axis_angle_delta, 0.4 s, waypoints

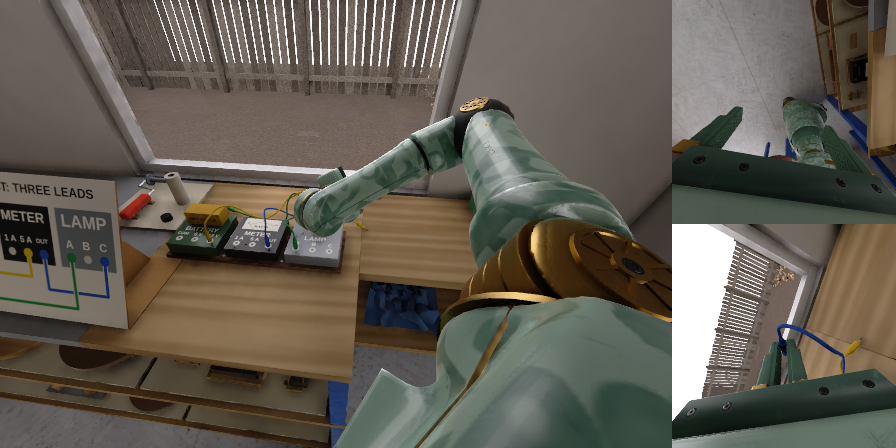R 453 -529 167, 28 -91 -29, -63 6 -78, 10. L 489 310 333, -7 0 -100, 0 -100 0, 110. Base. Head -52 41. Camera 144 -66 519, 47 -59 -65, -79 -62 0

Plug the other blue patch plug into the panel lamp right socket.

right position: -0.4 2.6 -0.6; rotation: -0.30 0.72 0.63 16.4; gripper: 0.0
left position: 0.0 0.0 0.0
base: 0.0 0.0 0.0
